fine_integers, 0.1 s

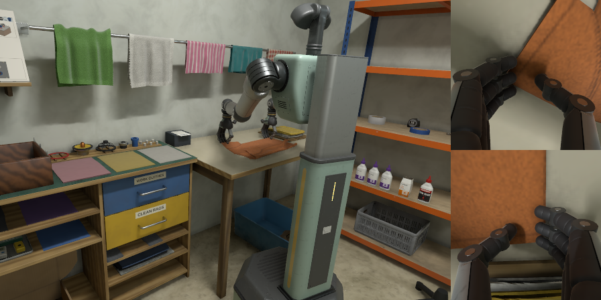R 714 -293 781, 1 1 -100, 95 30 1, 23, tips 0 -21 145, 23 20 147, 0 20 146, -23 20 147. L 694 61 780, 0 0 -100, -95 -31 0, 23, tips 0 21 144, 23 -20 146, 0 -20 146, -23 -20 146. Base. Camera -973 927 1286, 85 -44 -29, -45 -89 6
71425,-29338,78141,-18581,-25303,-199,2323,0,-2111,14497,2303,1989,14671,0,1982,14620,-2303,2028,14679,69380,6108,77952,-25431,18425,62,2332,0,2097,14440,2303,-2007,14632,0,-2005,14632,-2303,-1952,14639,0,0,0

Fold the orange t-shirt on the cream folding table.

71441,-29364,77821,-18580,-25302,-199,2396,0,-2150,14506,2303,1977,14677,0,2018,14631,-2303,2039,14690,69377,6118,77576,-25432,18427,63,2371,0,2142,14453,2303,-2020,14640,0,-2017,14640,-2303,-1966,14647,-6,-13,1
